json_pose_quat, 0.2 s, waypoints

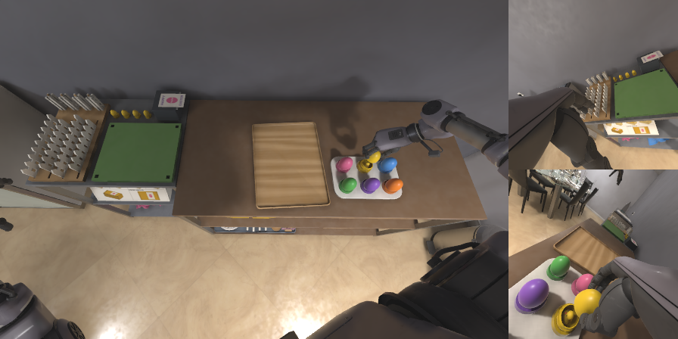R 300 -608 122, 1 0 -100, 51 86 0, 39, tips 15 19 124, 23 73 125, 5 73 125, -12 42 56, -28 40 51. L 593 425 365, 0 0 -100, -100 0 0, 96, tips 15 12 123, 26 -105 124, 5 -106 125, -16 -106 122, -40 -102 103. Camera 210 -28 850, 33 -19 -92, -49 -87 0
{"right": {"position": [0.300, -0.608, 0.122], "rotation": [0.004, 0.267, 0.964, -0.001], "gripper": 0.039, "thumb": [0.015, 0.019, 0.124], "index": [0.023, 0.073, 0.125], "middle": [0.005, 0.073, 0.125], "ring": [-0.012, 0.042, 0.056], "little": [-0.028, 0.040, 0.051]}, "left": {"position": [0.593, 0.425, 0.365], "rotation": [0.001, 0.707, -0.707, 0.000], "gripper": 0.096, "thumb": [0.015, 0.012, 0.123], "index": [0.026, -0.105, 0.124], "middle": [0.005, -0.106, 0.125], "ring": [-0.016, -0.106, 0.122], "little": [-0.040, -0.102, 0.103]}}

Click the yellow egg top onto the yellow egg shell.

{"right": {"position": [0.292, -0.614, 0.122], "rotation": [0.000, 0.259, 0.966, 0.000], "gripper": 0.024, "thumb": [0.016, 0.029, 0.122], "index": [0.023, 0.067, 0.124], "middle": [0.005, 0.067, 0.124], "ring": [-0.011, 0.041, 0.057], "little": [-0.027, 0.039, 0.052]}, "left": {"position": [0.594, 0.426, 0.366], "rotation": [0.000, 0.707, -0.707, 0.000]}}
